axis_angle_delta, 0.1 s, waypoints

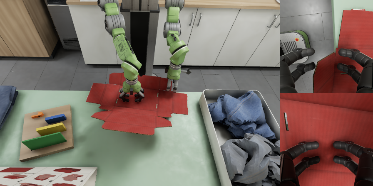R 558 -45 800, 1 0 -100, -1 100 0, 27, tips 19 -22 130, 18 21 130, -18 23 130, -18 -23 130. L 475 182 818, 6 0 -100, 99 -14 6, 47, tips 18 32 130, 18 -32 130, -18 -32 131, -18 32 131. Base. Camera 1146 -26 1590, -62 3 -78, 1 100 3

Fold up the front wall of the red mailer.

right position: 0.0 -1.0 0.5; rotation: -0.13 0.21 -0.97 4.1; gripper: 3.8; thumb: 0.0 -0.6 0.4; index: 0.0 0.6 0.5; middle: 0.0 0.6 0.3; ring: 0.0 -0.6 0.4
left position: 0.0 -6.8 1.0; rotation: -0.16 -0.99 -0.07 6.1; gripper: 4.7; thumb: 0.0 0.1 0.1; index: 0.0 0.0 -0.1; middle: 0.0 0.1 0.0; ring: 0.0 -0.1 0.0
base: 0.0 0.0 0.0
